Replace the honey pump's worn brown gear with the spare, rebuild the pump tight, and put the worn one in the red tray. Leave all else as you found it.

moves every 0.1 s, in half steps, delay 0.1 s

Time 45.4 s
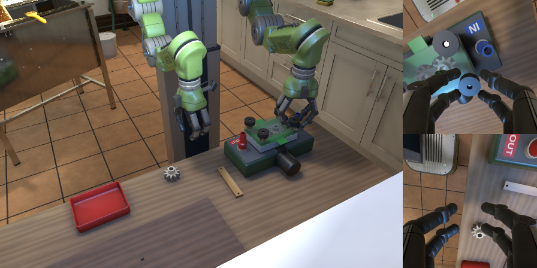C539 R488644435500600500560500420034t518475647i518525646m482525646r482475647e460609501 L564640438500600500598500479027t519522646i518479647m482479646r482521646e552599512

L498498502500608500500
L500498502500608500500e500500500
L500498502500608498500t500495500i500505500m500505500r500496500
L500500504500608498500e500502500
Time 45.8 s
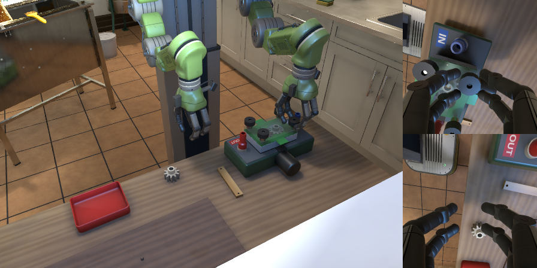C539 R488644435500600500560500420034t518475647i518525646m482525646r482475647e460609501 L564640438500600500552500415025t519521646i518479647m482479646r482520646e552600511

L500500502500598500500i500505500r500496500
L500500502500580500500t500495500i500505500m500505500r500496500e500500498
L500498502498554500500i500504500m500504500r500496500
L498498502498526500500t500497499i500505498m500505498r500495498
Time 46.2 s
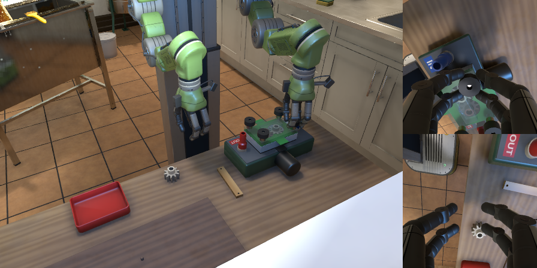C539 R488644435500600500560500420034t518475647i518525646m482525646r482475647e460609501 L564640438500600500495500400013t519514646i518485647m482485647r482515646e552600511

Lt500495498i500510496m500509497r500491497
L500498502t500494497i500512495m500510496r500490496
Lm500508497
Lt500497499i500508497m500505498r500494498
L500498502500494500500
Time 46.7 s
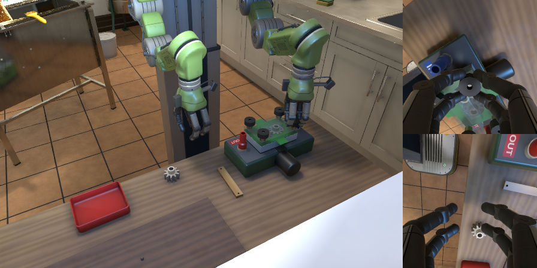C539 R488644435500600500560500420034t518475647i518525646m482525646r482475647e460609501 L564641438500600500492499400009t519512645i518486646m482488645r482513645e552601512

L500498502500472500500
L500498502500446500500
L500498502500420500500
L500496502500402500500
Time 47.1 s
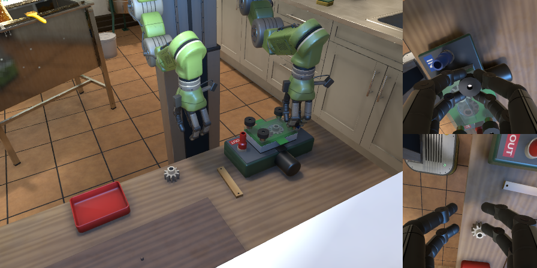C539 R488644435500600500560500420034t518475647i518525646m482525646r482475647e460609501 L564641438500600500520500402009t519512646i518487646m482488645r482513645e552599512

L500496502500394500500m500506498r500494498
L500498502500392500500t500495498i500508497m500507497r500492497
L500498502500392500500i500510496m500509496r500491496
L500496502498392502500t500494497r500491496
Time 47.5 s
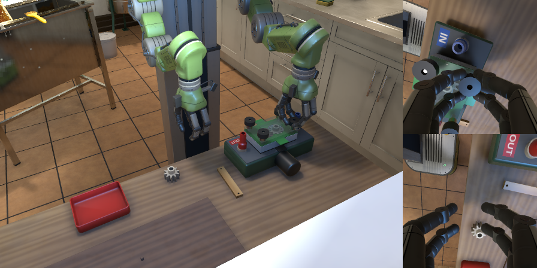C539 R488644435500600500560500420034t518475647i518525646m482525646r482475647e460609501 L564641438500600500584500446009t519512645i518487646m482488645r482512645e552594513

L500496502498392502500
L500496502500392500500i500510496
L500496502500392500500
L500496502500392500500
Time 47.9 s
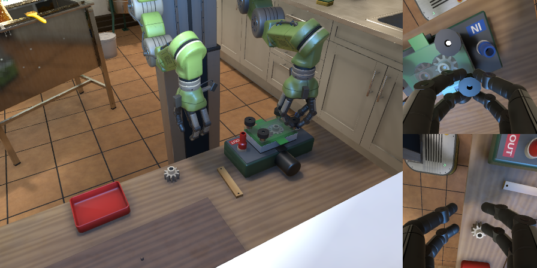C539 R488644435500600500560500420034t518475647i518525646m482525646r482475647e460609501 L564641438500600500597500523008t519511645i518487646m482488645r482512645e551590514

L500496502500392500500e500488500
L500496502500392502500t499495498
L500496502500392502500
L500496502500392500500
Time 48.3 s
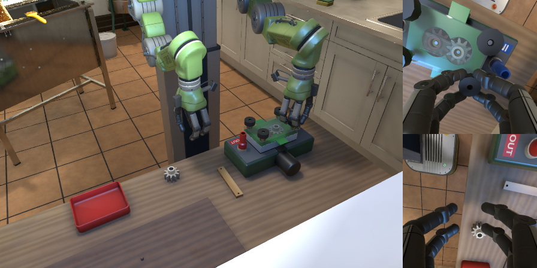C539 R488644435500600500560500420034t518475647i518525646m482525646r482475647e460609501 L564641438500600500550500586008t519512645i518488646m482488645r482512645e552587514

L500496502500392500500
L500496502498392500500
L500496502498392500500e500494500
L500496502500392500500
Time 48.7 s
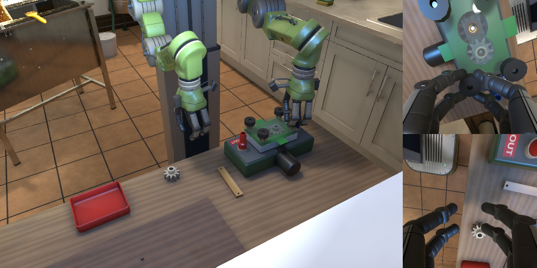C539 R488644435500600500560500420034t518475647i518525646m482525646r482475647e460609501 L564640438500600500472500596008t518512645i518488646m482488645r482512645e551583515

L500496502500392500500e500498496
L500496502500392500500e500500498
L500496502500392500500e500502498
L500496502498392500500e500498498
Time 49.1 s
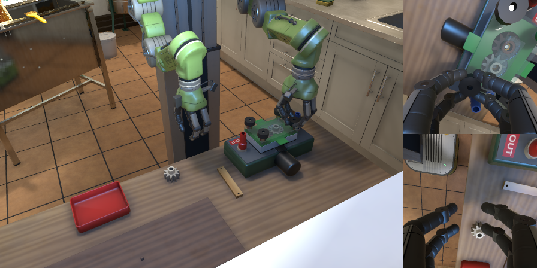C539 R488644435500600500560500420034t518475647i518525646m482525646r482475647e460609501 L564640438500600500411500546008t518512645i518488646m482488645r482512645e551583514

L498496502498392500500e500500500
L500496502500394500500t500496498i500507497m500506498r500493497e500498498
L500496502500410500500t500499499i500502499m500502499r500498499
L500496502500430500500t500501500i500499500m500499500r500501500
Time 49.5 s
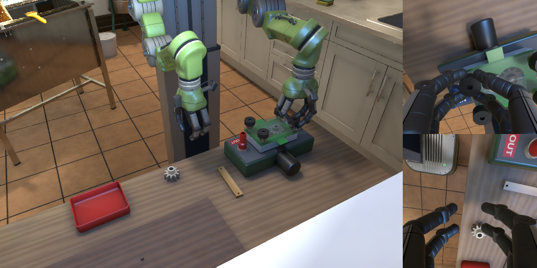C539 R488644435500600500560500420034t518475647i518525646m482525646r482475647e460609501 L564640438500600500404500470008t518512645i518488646m482488645r482512645e551583515

L498496502500460500500t500501500m500499500r500501500
Lt500502500i500498500m500498500r500502500
L500498502t500502500i500498500m500498500r500502500
Lt500505500i500494500m500496500r500505500
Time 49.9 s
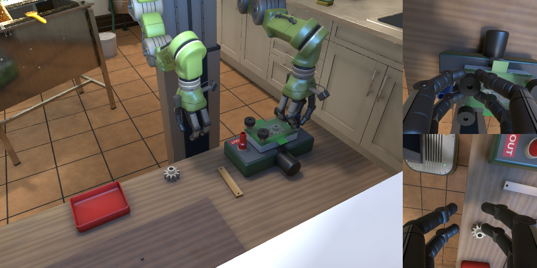C539 R488644435500600500560500420034t518475647i518525646m482525646r482475647e460609501 L564640438500600500415500448013t519514645i518486646m482486646r482514645e551581515

Li500494500m500494500r500507500
L498500502500518500500t500504501m500495501r500505501
L498500502500546500500t500503501
L500500502498574500500m500498501
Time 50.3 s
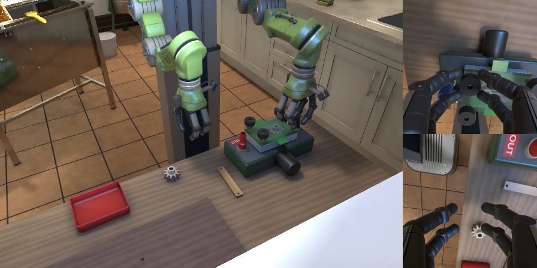C539 R488644435500600500560500420034t518475647i518525646m482525646r482475647e460609501 L564640438500600500410500457023t519519646i518480646m482480646r482520646e551582514

Re500498498 L500498502498594500500e502522498
L500498504500604500500
L500500504500608500500
L500500502500608498500
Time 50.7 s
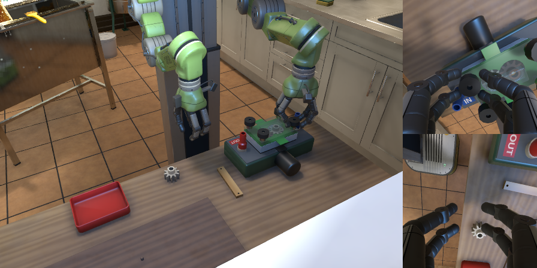C539 R488644435500600500560500420034t518475647i518525646m482525646r482475647e460609501 L564640438500600500403500525025t519521646i518480646m482479647r482521646e552586515

L500498502500606498500
L500498502500606500500
L500500502500608500500
L500498502500608500500
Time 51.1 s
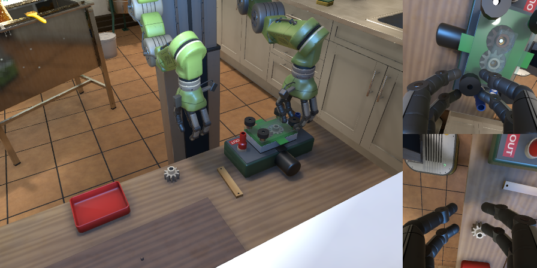C539 R488644435500600500560500420034t518475647i518525646m482525646r482475647e460609501 L564640438500600499451500587025t519521646i518480646m482479647r482521646e552589514

L498498502500608500500
L500500502500608498500
L500500502500608498500
L500498502500606500500
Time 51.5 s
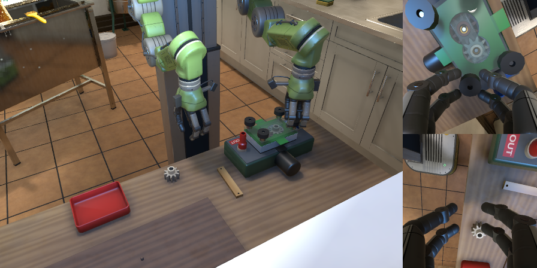C539 R488644435500600500560500420034t518475647i518525646m482525646r482475647e460609501 L564640438500600499530500595025t519521646i518480646m482479647r482521646e552593513

L498498502500606500500
L500498502500608500500
L500498502500608500500
L500498502500606498500
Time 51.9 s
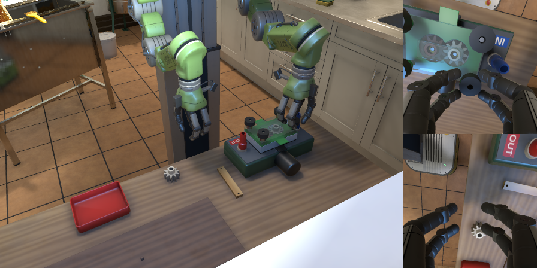C539 R488644435500600500560500420034t518475647i518525646m482525646r482475647e460609501 L564640438500600500589500545025t519521646i518480646m482479647r482521646e552596512

L500500504500606498500
L498500504500608500500
L500498502500608500500
L500498502500608498500
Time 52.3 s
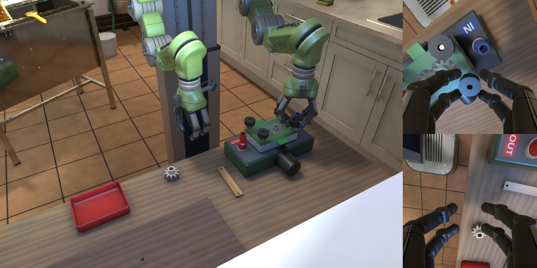C539 R488644435500600500560500420034t518475647i518525646m482525646r482475647e460609501 L564640438500600500594500467025t519521646i518480646m482479647r482521646e552599512

L500500502500606498500t500499500m500501500r500499500
L498500502500608500500t500496500i500504500m500505500r500495500e500500498
L500498502500608500500
L500498502500594500500t500496500m500505500r500495500e500498500
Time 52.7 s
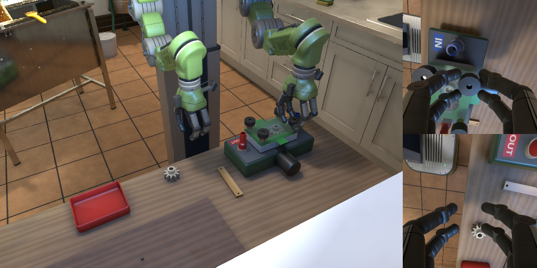C539 R488644435500600501560500420034t518475647i518525646m482525646r482475647e460609501 L564640438500600500541500409021t519519646i518481646m482481647r482519646e552600511

L500500504500576500500t500496500i500504500m500505500r500495500
L500498504500548500500t500496500i500504500m500503500
L500498502t500499500i500501500r500499500
L500498502498504500500t500497498i500504498m500506497r500495497
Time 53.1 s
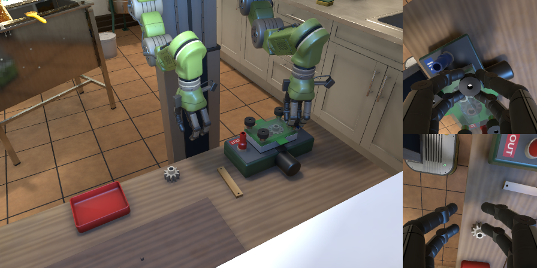C539 R488644435500600500560500420034t518475647i518525646m482525646r482475647e460609501 L564640438500600500495500400013t519514647i518485646m482486647r482514647e552600511

Lt500494497i500509496m500511495r500490495
Lt500493496i500511495m500513494r500489495
L500498502500498500500t500493497i500509496
L500498502500480500500i500507498r500491497
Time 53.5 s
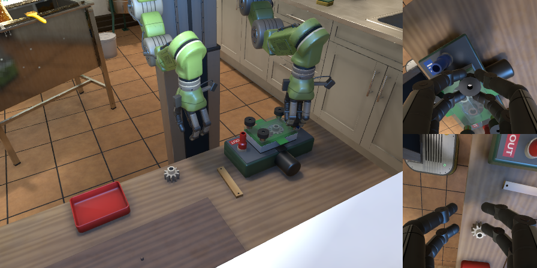C539 R488644435500600500560500420034t518475647i518525646m482525646r482475647e460608501 L564640438500600500494499400009t519513645i518488645m482487646r482511645e552601511

L500496502500454500500i500507498m500511496r500492497
L500496502500426500500
L500498502500406500500
L500496502500396500500
